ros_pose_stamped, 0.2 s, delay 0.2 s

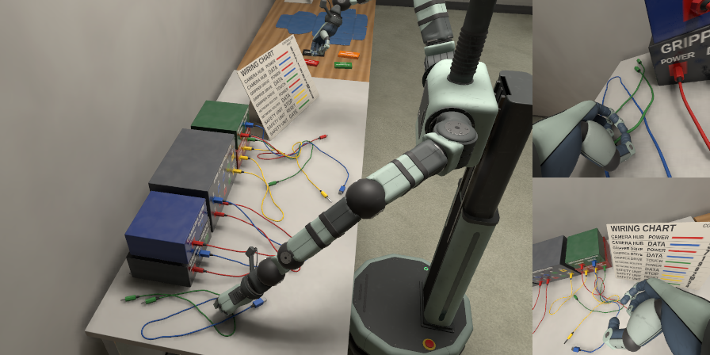R 479 -308 1157, -11 84 -53, 65 -34 -68, 15, tips 14 20 91, 14 59 91, 5 36 62, -8 34 56. L 586 547 813, 25 -26 -93, -70 -71 1, 0, tips 15 -30 91, 17 -43 92, 5 -37 55, -9 -35 49. Base. Camera 308 1211 1867, 18 -74 -65, -97 -23 -1
right_pose: {position: {x: 0.4790, y: -0.3079, z: 1.1567}, orientation: {x: -0.809, y: -0.331, z: -0.123, w: 0.470}}
right_gripper: {position: 0.0146}
right_thumb: {thumb_x: 0.0138, thumb_y: 0.0203, thumb_z: 0.0907}
right_index: {index_x: 0.0140, index_y: 0.0589, index_z: 0.0912}
right_middle: {middle_x: 0.0047, middle_y: 0.0361, middle_z: 0.0623}
right_ring: {ring_x: -0.0084, ring_y: 0.0337, ring_z: 0.0556}
left_pose: {position: {x: 0.5860, y: 0.5474, z: 0.8128}, orientation: {x: 0.909, y: -0.373, z: 0.169, w: 0.073}}
left_gripper: {position: 0.0000}
left_thumb: {thumb_x: 0.0153, thumb_y: -0.0305, thumb_z: 0.0906}
left_index: {index_x: 0.0171, index_y: -0.0429, index_z: 0.0921}
left_middle: {middle_x: 0.0053, middle_y: -0.0369, middle_z: 0.0550}
left_ring: {ring_x: -0.0087, ring_y: -0.0347, ring_z: 0.0489}
base: {forward: 0.0000, left: 0.0000, turn_left: 0.000}

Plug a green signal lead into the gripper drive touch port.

right_pose: {position: {x: 0.4790, y: -0.3079, z: 1.1565}, orientation: {x: -0.809, y: -0.331, z: -0.123, w: 0.470}}
right_gripper: {position: 0.0149}
right_thumb: {thumb_x: 0.0138, thumb_y: 0.0204, thumb_z: 0.0900}
right_index: {index_x: 0.0138, index_y: 0.0587, index_z: 0.0911}
right_middle: {middle_x: 0.0047, middle_y: 0.0361, middle_z: 0.0624}
right_ring: {ring_x: -0.0084, ring_y: 0.0336, ring_z: 0.0557}
left_pose: {position: {x: 0.5858, y: 0.5478, z: 0.8227}, orientation: {x: 0.909, y: -0.373, z: 0.168, w: 0.073}}
left_gripper: {position: 0.0002}
left_thumb: {thumb_x: 0.0147, thumb_y: -0.0340, thumb_z: 0.0892}
left_index: {index_x: 0.0169, index_y: -0.0392, index_z: 0.0897}
left_middle: {middle_x: 0.0053, middle_y: -0.0369, middle_z: 0.0555}
left_ring: {ring_x: -0.0087, ring_y: -0.0353, ring_z: 0.0495}
base: {forward: 0.0001, left: 0.0000, turn_left: 0.000}
